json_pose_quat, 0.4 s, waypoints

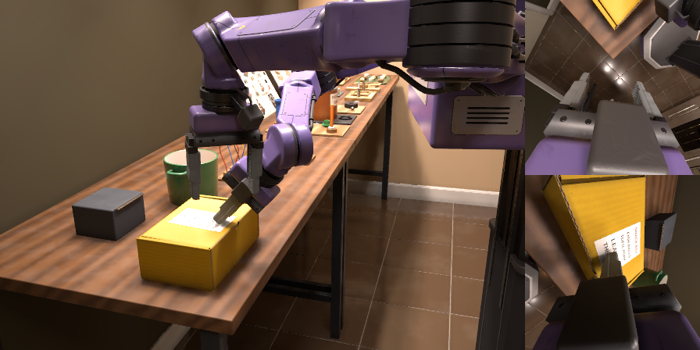R 501 108 98, 66 -14 -74, 72 -16 67, 0. L 448 300 231, 6 -4 -100, -91 -42 -4, 80. Base. Camera 278 1029 508, 14 -93 -33, -99 -14 -3
{"right": {"position": [0.501, 0.108, 0.098], "rotation": [0.281, 0.728, 0.583, 0.227], "gripper": 0.000}, "left": {"position": [0.448, 0.300, 0.231], "rotation": [0.000, 0.842, -0.538, 0.034], "gripper": 0.080}, "base": [0.000, 0.000, 0.000]}

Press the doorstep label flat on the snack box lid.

{"right": {"position": [0.527, 0.102, 0.102], "rotation": [0.281, 0.728, 0.583, 0.225]}, "left": {"position": [0.449, 0.300, 0.231]}}
